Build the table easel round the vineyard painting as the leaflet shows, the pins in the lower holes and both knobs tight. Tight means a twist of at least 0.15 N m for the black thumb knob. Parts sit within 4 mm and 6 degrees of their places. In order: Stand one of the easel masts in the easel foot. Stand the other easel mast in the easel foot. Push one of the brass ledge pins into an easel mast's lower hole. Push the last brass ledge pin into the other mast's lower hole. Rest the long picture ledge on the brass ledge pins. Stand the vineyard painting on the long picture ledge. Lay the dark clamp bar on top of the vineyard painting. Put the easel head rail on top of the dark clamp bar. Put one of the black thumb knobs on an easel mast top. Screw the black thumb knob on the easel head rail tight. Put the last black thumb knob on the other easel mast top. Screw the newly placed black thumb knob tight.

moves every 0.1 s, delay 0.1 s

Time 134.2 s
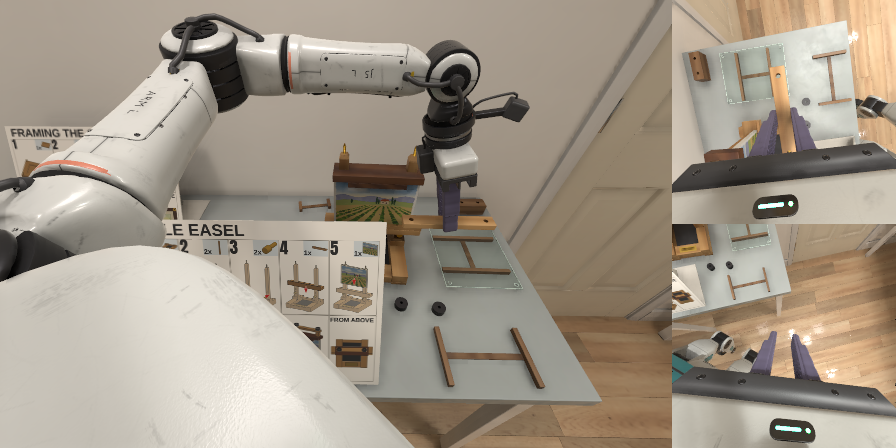C543 R591561237513594532593500463028e611531155 L547583349527596500498501400025e454521344 E546543

L467464520
L467466523499501500500
L467468526
L466471528500502501500
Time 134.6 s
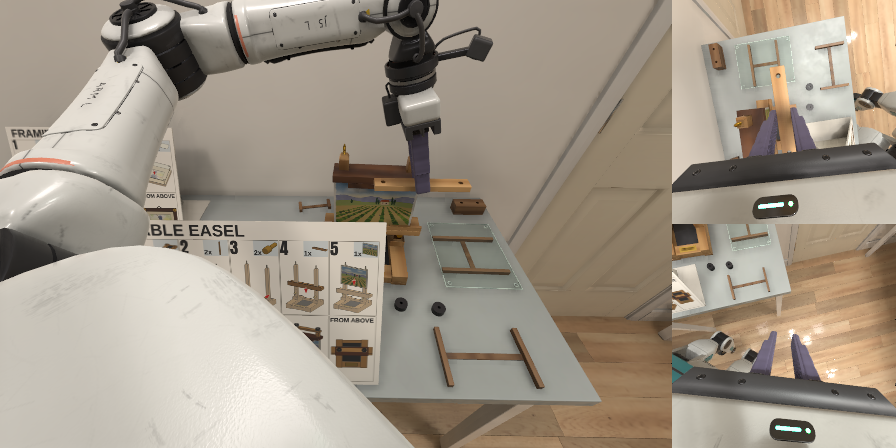C543 R591561237513594532593500463028e611531155 L532568359528596499497500400025e442519342 E546543

L467473528501502501500
L474478524501502501500
L481485517
L490492509
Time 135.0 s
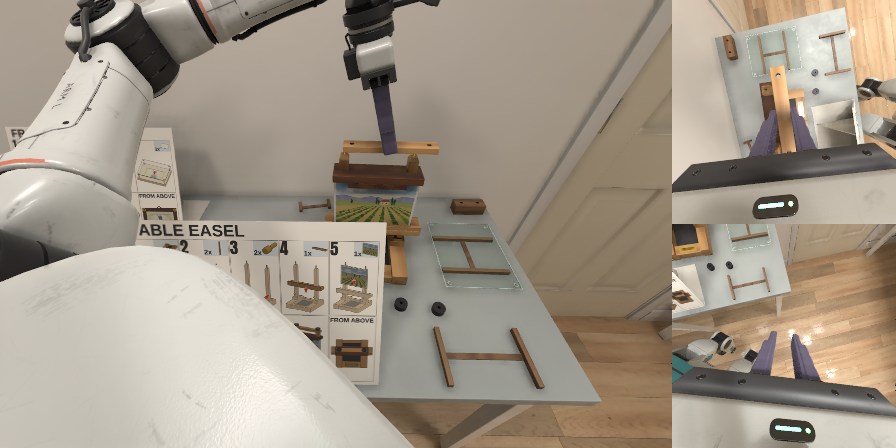C543 R591561237513594532593500463028e611531155 L521560368527596499494501400025e437518341 E546543

hold
hold
hold
L501501503
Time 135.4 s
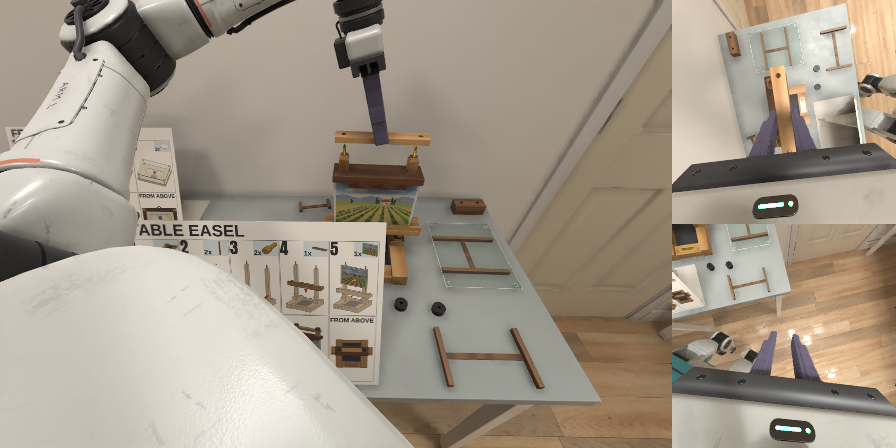C543 R591561237513594532593500463028e611531155 L519558370526597499494501400025e437518341 E546543

L501502507
L502504511
L502505513e504498500
L501507510
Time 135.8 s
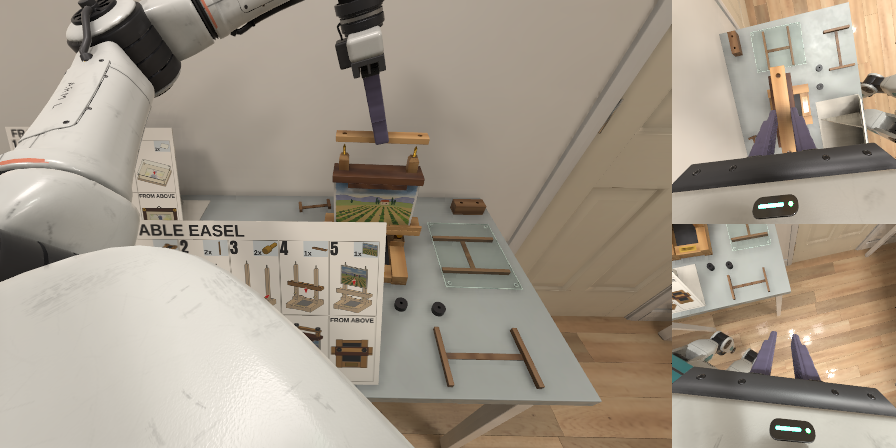C543 R591561237513594532593500463028e611531155 L520560374526597499494501400025e439518341 E546543

L500508504500500500500
L500510501
L500511500
L500512500
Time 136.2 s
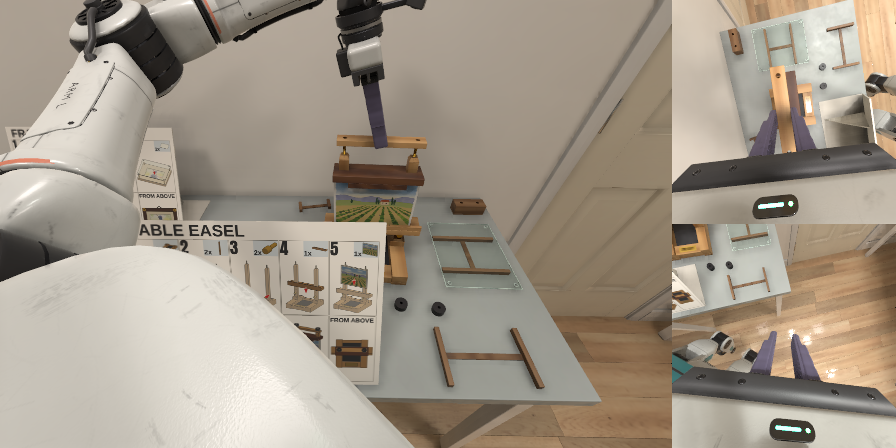C543 R591561237513594532593500463028e611531155 L520565375526597499494501400025e438519342 E546543

L500512500
L500510500
L500508500
hold
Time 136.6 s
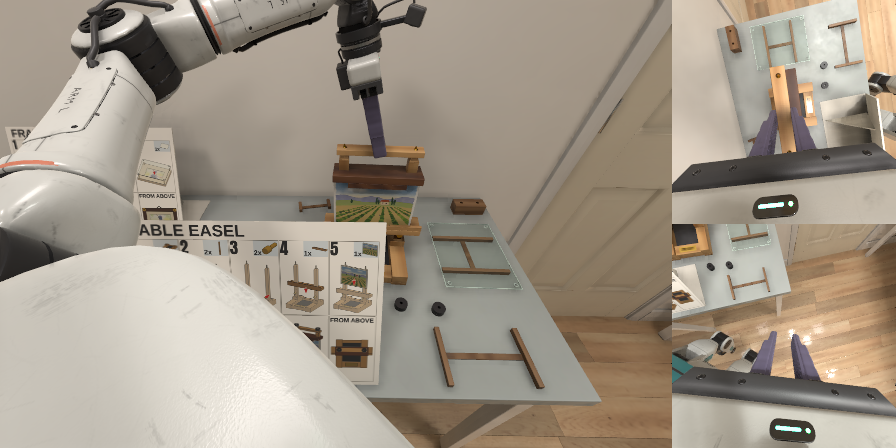C543 R591561237513594532593500463028e611531155 L520568375526597499494501400025e438521342 E546543

hold
hold
L500501500500500500515
hold
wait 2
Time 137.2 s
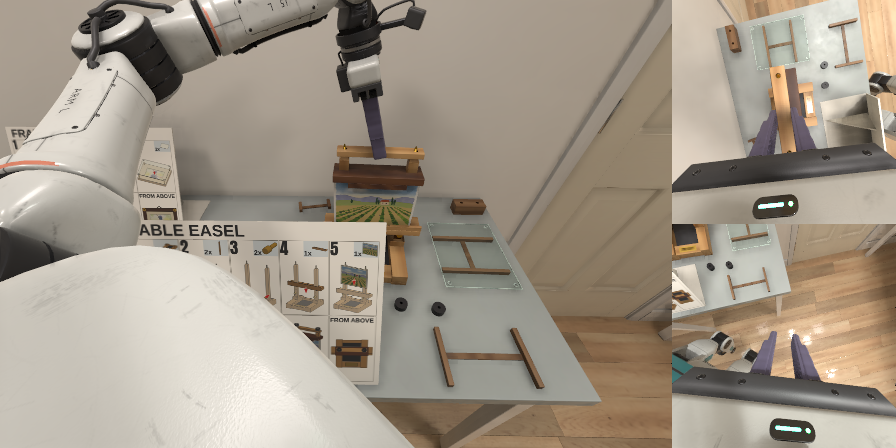C543 R591561237513594532593500463028e611531155 L520569375526597499494501400040e438521342 E546543

L500500500
hold
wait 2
L500492500
L500482499
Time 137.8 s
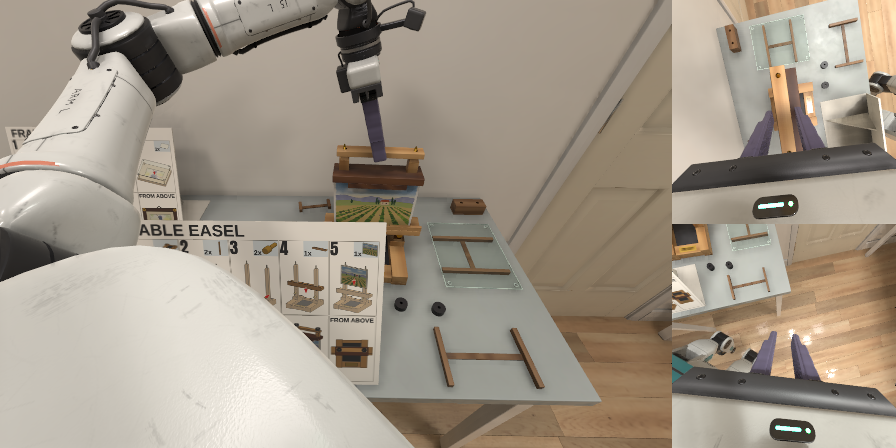C543 R591561237513594532593500463028e611531155 L520566375526596499494501400040e438521342 E546543

L501476496499499500500
L503477490499496501500
L507491479499491503500
L510507468499487504500
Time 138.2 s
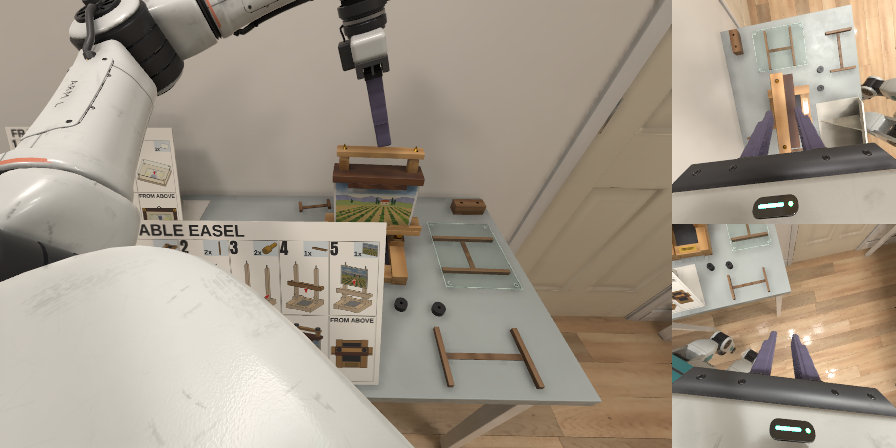C543 R591561237513594532593500463028e611531155 L522560370525597500501499400040e440517341 E546543

L512518463499484504500e502496499
L514523463498483504500
L516527466497483505500
L517531471498483505500
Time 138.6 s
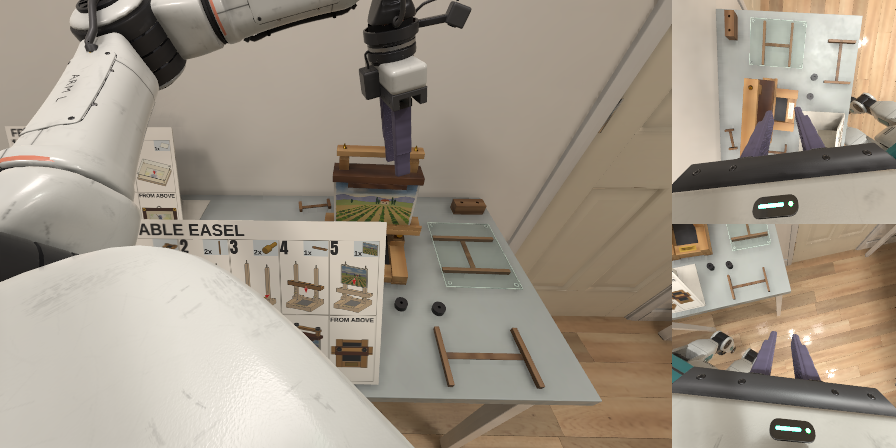C543 R591561237513594532593500463028e611531155 L528569355517598503526498403040e443516342 E546543

L519535476499483505500
L520538480499483504500
L522540482498483504500
L522541484498483504500
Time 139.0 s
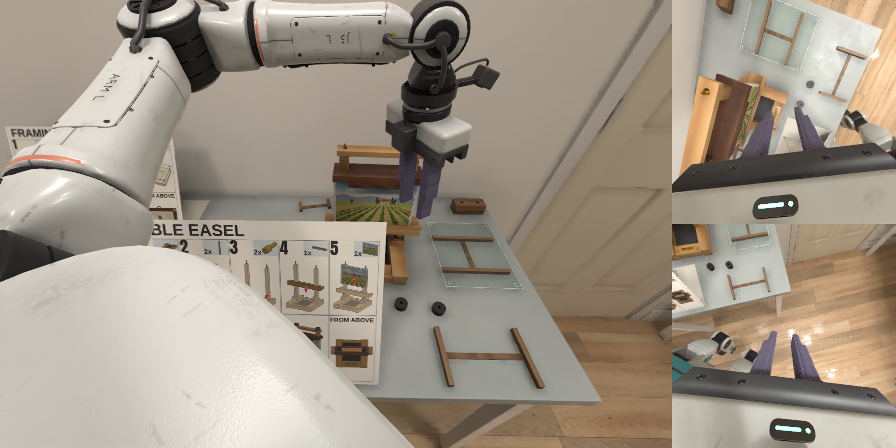C543 R591561237513594532593500463028e611531155 L538587344508600504553499415040e455518343 E546543

L522541484499483504500e535508499
L521541483499483503500e534508497
L520542482498484502500
L520543481498484502500
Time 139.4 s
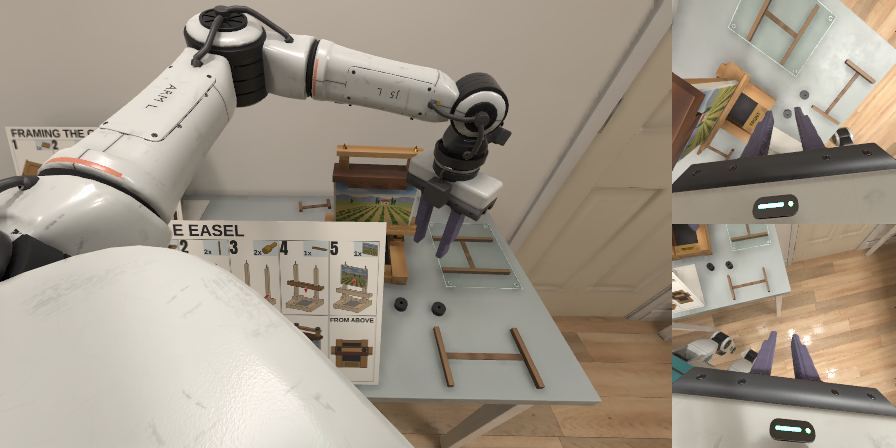C543 R591561237513594532593500463028e611531155 L547606337502600503572501431040e471522342 E546543

L520543481498484501500
L519541481498484500500
L514533484498487500500
L510523489499491500500
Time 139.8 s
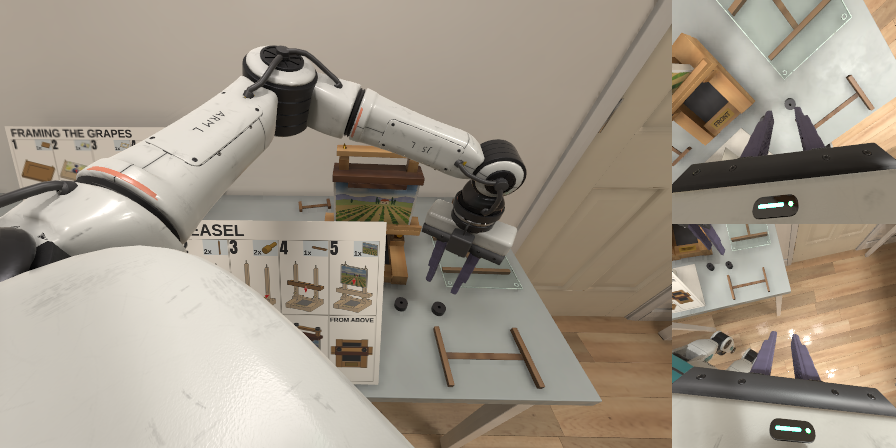C543 R591561237513594532593500463028e611531155 L554621330500600500585500447040e483531340 E546543

L505511495
L502503498500499500500
L500500500
hold
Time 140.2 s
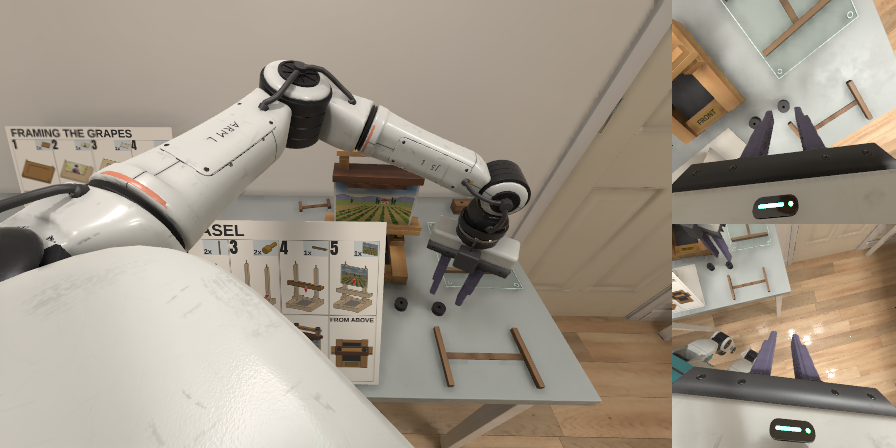C543 R591561237513594532593500463028e611531155 L555624329499600500587501450040e485532339 E546543

hold
hold
L500507500
L500514501
L499520501
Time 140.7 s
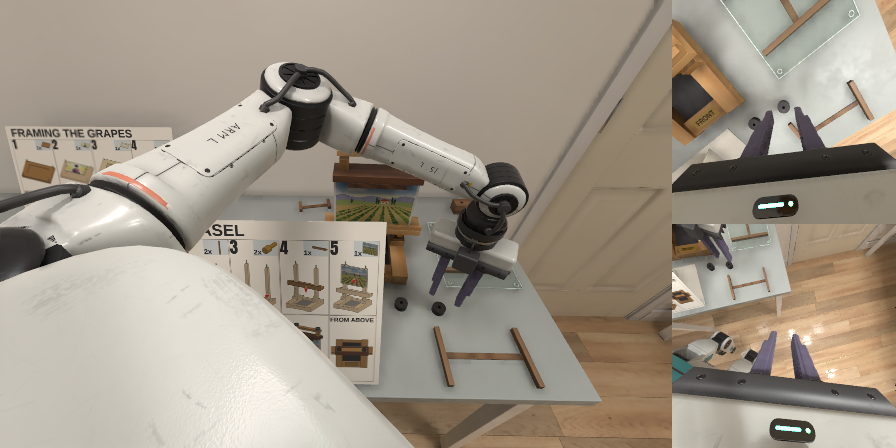C543 R591561237513594532593500463028e611531155 L555627329500600500587500450040e485534339 E546543

L499522500500500499500
L499522500
L500519500
L501514500
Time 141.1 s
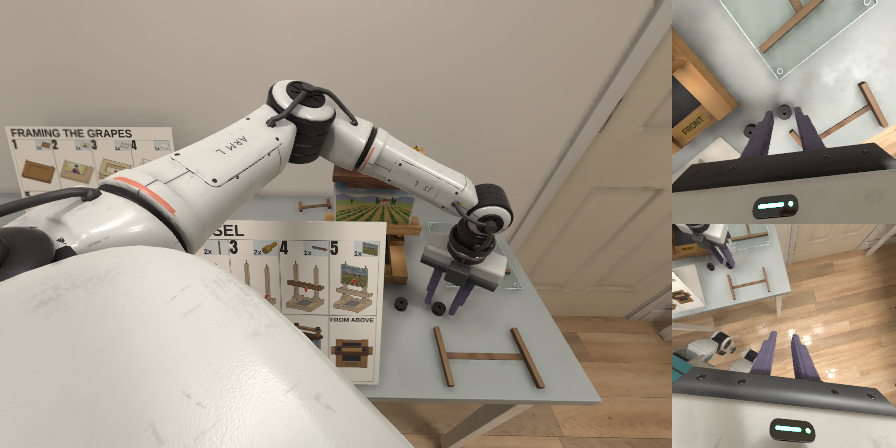C543 R591561237513594532593500463028e611531155 L555637329500600500587500450040e486539338 E546543

L500509500
L500504500
L500501500
hold
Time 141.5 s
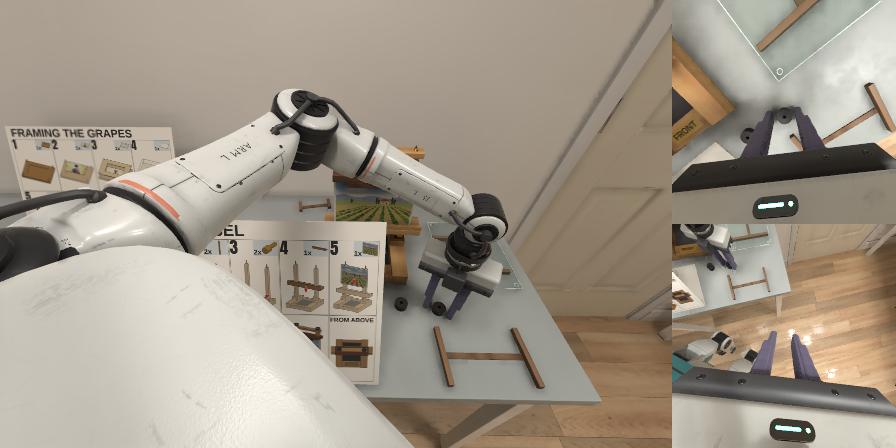C543 R591561237513594532593500463028e611531155 L555638329500600500587500450040e487540338 E546543

hold
L500500500500500500460
hold
hold
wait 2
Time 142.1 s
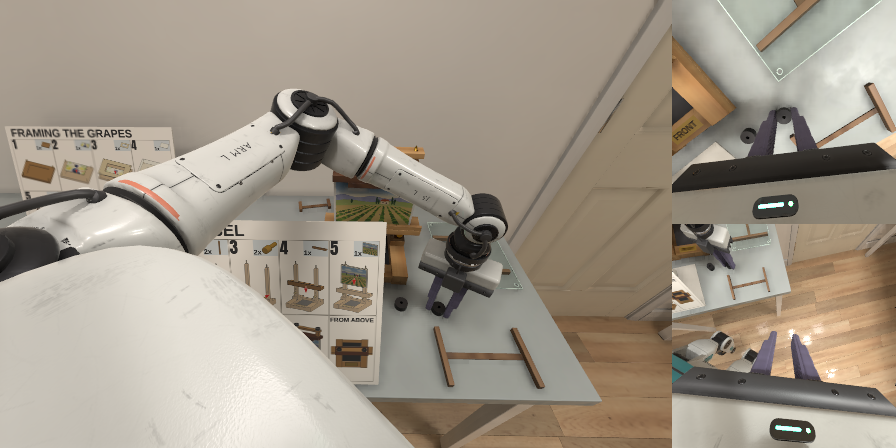C543 R591561237513594532593500463028e611531155 L555638329500600500587500450027e487540338 E546543

hold
L500491500
L500481501
L497470504500498501500e493482503
L492463509500495502500e492476503
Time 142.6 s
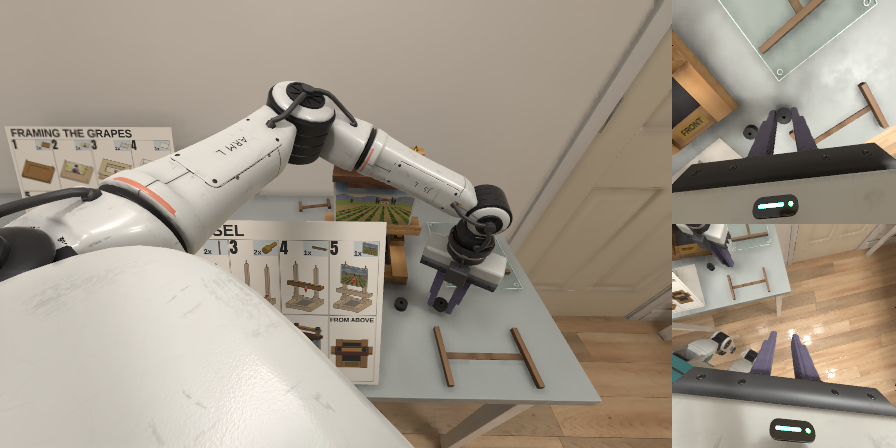C543 R591561237513594532593500463028e611531155 L554631330500600500587500451027e485537339 E546543

L485460517500491503500
L479461522500488505500
L478460524500487505500
L477460523500486504500
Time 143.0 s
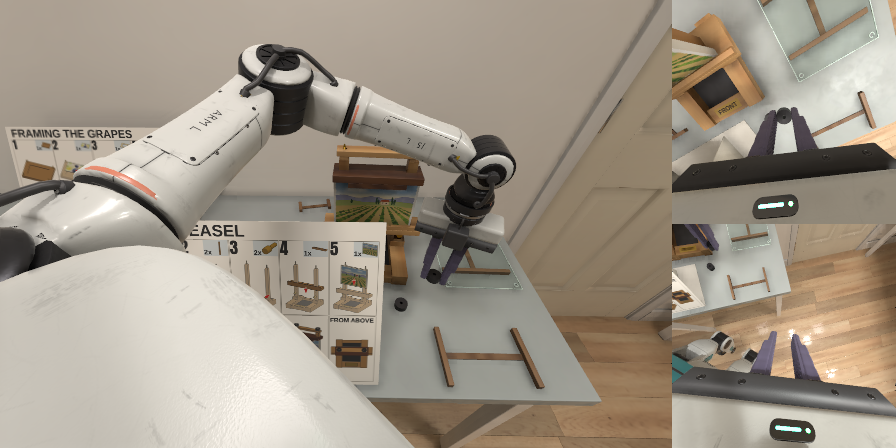C543 R591561237513594532593500463028e611531155 L546614338495600500594505466027e477527341 E546543

L477459521501485502500
L477458519501485501500
L477458517502485500500
L477457515502485499500
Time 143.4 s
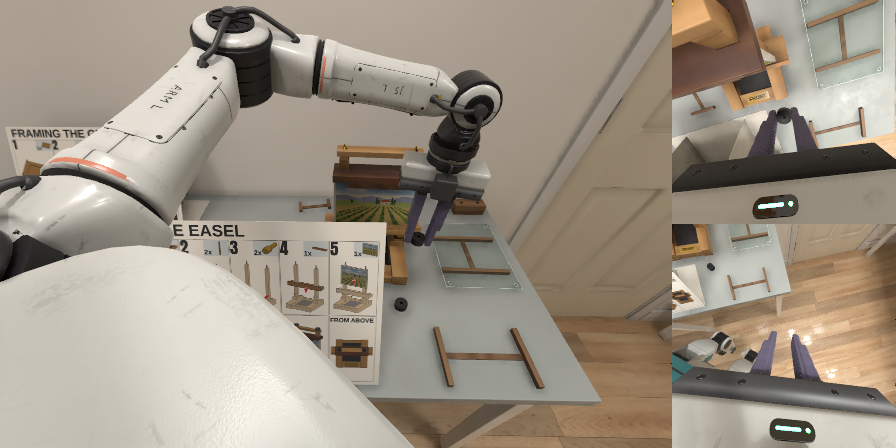C543 R591561237513594532593500463028e611531155 L535593347495600501599505491027e466519342 E546543

L476457514502485499500
L476458515502485498500
L475461517502485498500e473485496
L474464520501485499500
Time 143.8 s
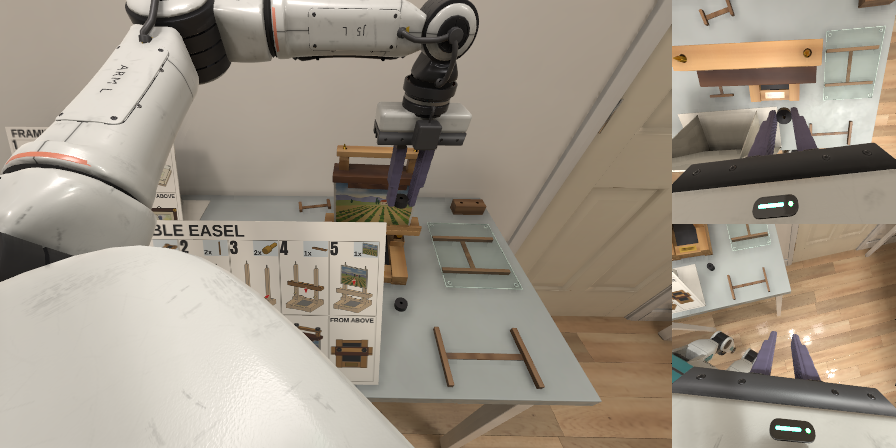C543 R591561237513594532593500463028e611531155 L526577353498600503599502511027e453512341 E546543

L472467524500485499500
L470470526499485499500
L469473529499486499500
L469475529499487499500
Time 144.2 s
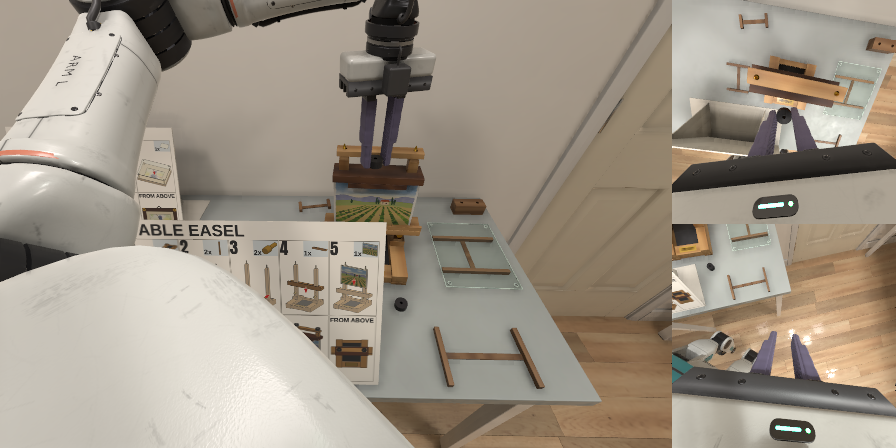C543 R591561237513594532593500463028e611531155 L511562366500600501594500535027e443510340 E546543

L475481524500489499500
L483487517500492500500
L491493509500496500500
hold
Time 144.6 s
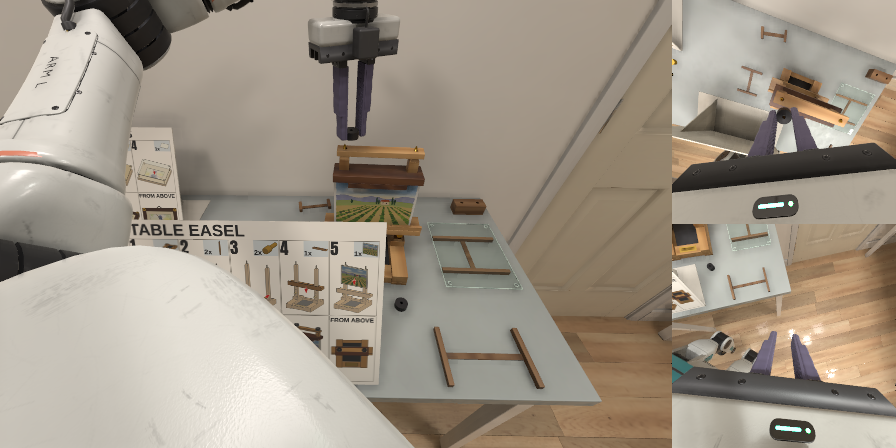C543 R591561237513594532593500463028e611531155 L504557372501600500590499544027e439510339 E546543

hold
hold
L499503503500500501500
L497506506
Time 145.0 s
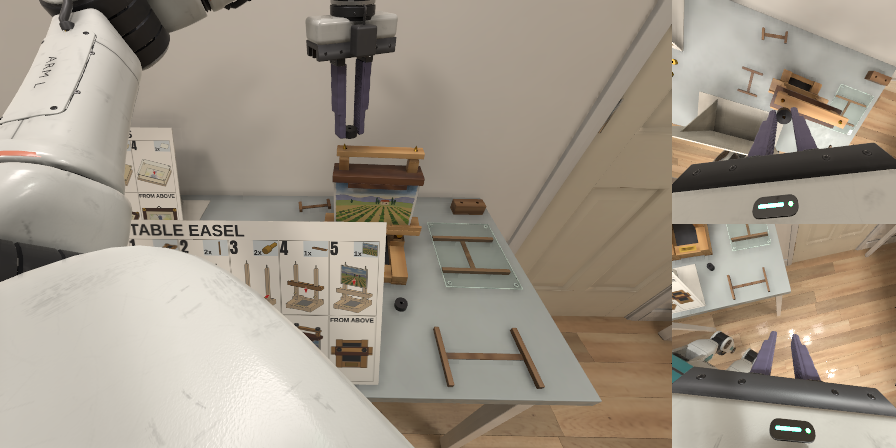C543 R591561237513594532593500463028e611531155 L504557372500600500590499544027e440510339 E546543

L496509508
L496510509
L497510507500499500500
L499509503
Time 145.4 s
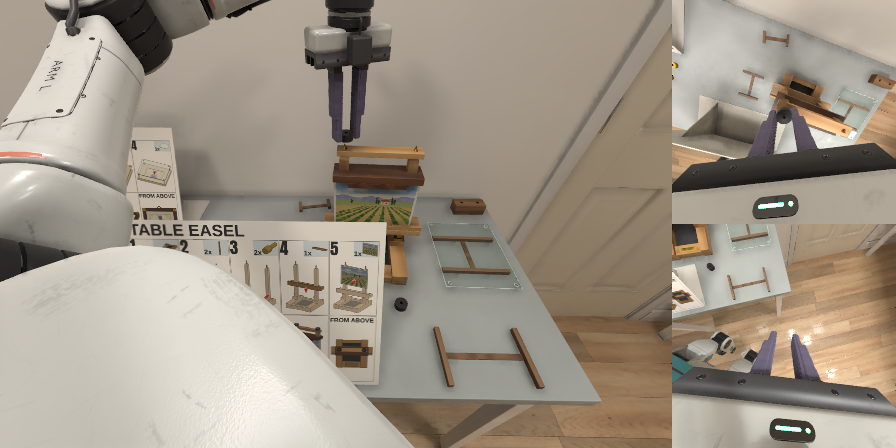C543 R591561237513594532593500463028e611531155 L502562376500600500589500545027e439512340 E546543

L500508500
L500507499
L500505500
L500503500
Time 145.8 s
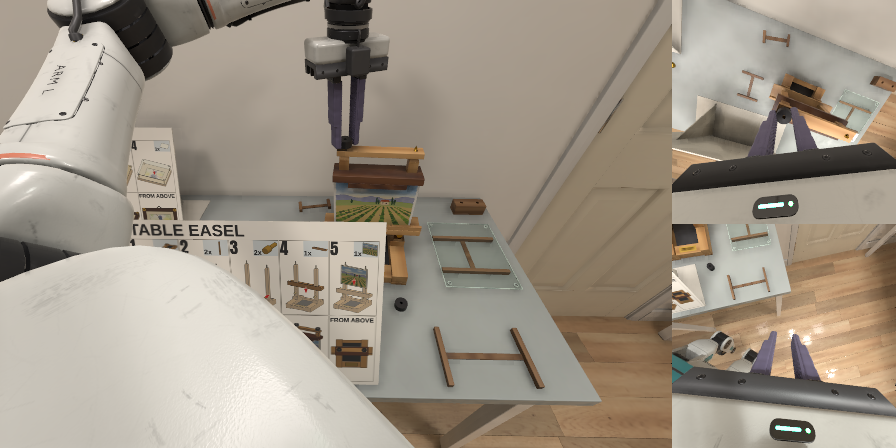C543 R591561237513594532593500463028e611531155 L502565376500600500589500545027e438513340 E546543

L500502500
hold
hold
L500502500499516500500e500498499
L500502500500532500500
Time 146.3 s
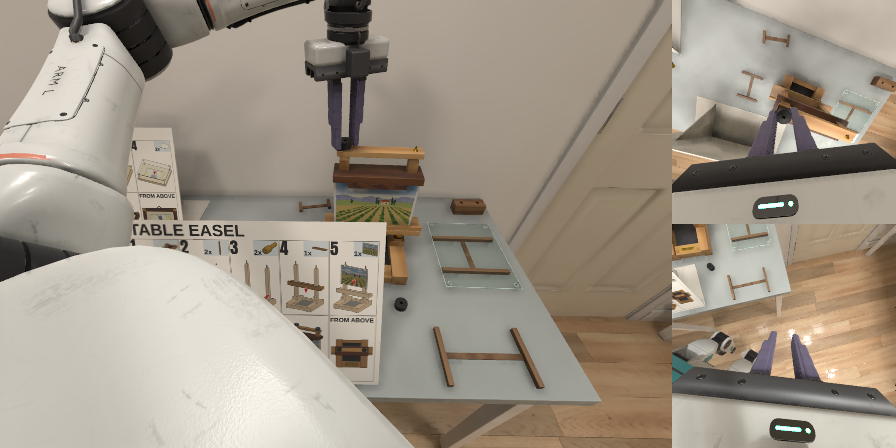C543 R591561237513594532593500463028e611531155 L502565376500600500593500537027e438513340 E546543

L500502500500543500500
L500502500500550500500
L500502500500553500500
L500501500500554500500
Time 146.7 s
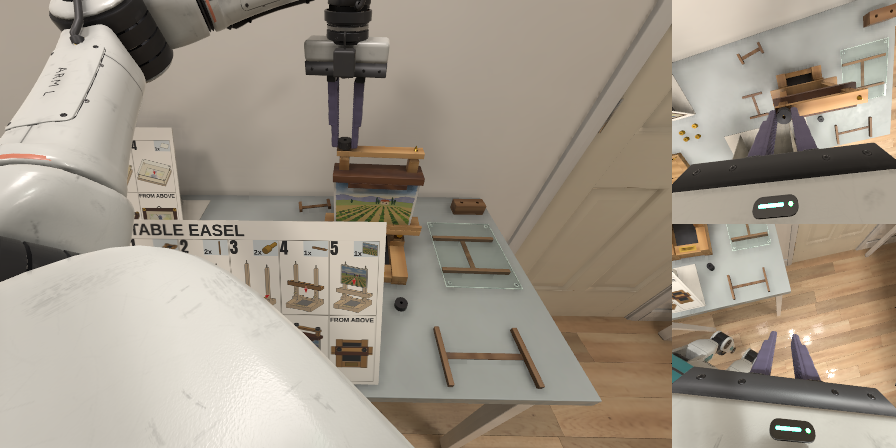C543 R591561237513594532593500463028e611531155 L502565376500600501591500458027e438514340 E546543

L500501500500554500500e500502501
L500501500500554500500
L500501500500553500500
L500501500500553500500e499501500
